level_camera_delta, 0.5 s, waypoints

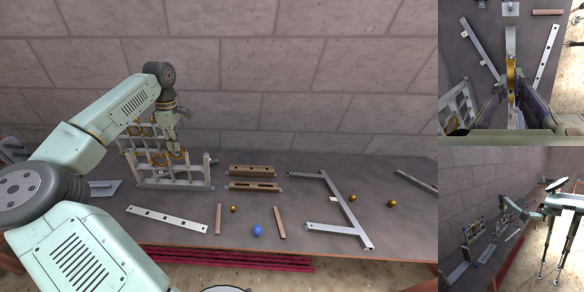R -171 315 464, 0 100 -1, -8 -1 -100, 11. Base. Head 4 35. Camera 559, 0 57 82, 100 0 0

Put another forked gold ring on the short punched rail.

R500522500501499500489 B500500500
